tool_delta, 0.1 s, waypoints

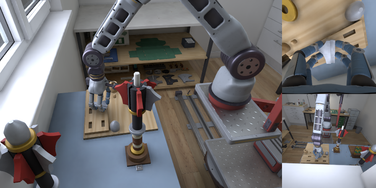R -175 614 679, -1 100 1, -28 1 -96, 30, tips 19 -22 146, 18 23 146, -18 24 146, -18 -25 147. Base. Camera 686, 0 63 78, 100 -1 0

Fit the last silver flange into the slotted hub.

R499500482500500500496t500501500i500497499m500496499r500505499 B500501500
